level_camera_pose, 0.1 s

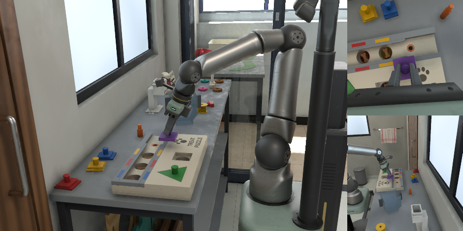R -34 462 1170, -36 92 12, 31 -1 95, 20. Camera 569, -1 33 94, 100 3 0
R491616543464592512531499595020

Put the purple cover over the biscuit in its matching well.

R497616531464593512531500595000
